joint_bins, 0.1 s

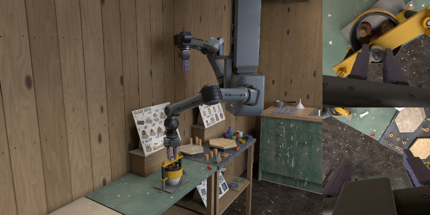R joints 157 -1 -141 69 80 104 -64, 392 5 693, 0 0 -100, 0 -100 0, 94. L joints 101 39 -121 95 -65 7 -120, 513 261 179, 1 0 -100, -99 -10 -1, 27. Torso joints 755. Base. Camera 632 1813 774, -4 -98 -18, -100 4 -2

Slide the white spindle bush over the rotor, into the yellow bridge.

128 128 128 128 128 128 128 255 128 128 128 129 128 128 128 1 128 128 128 128
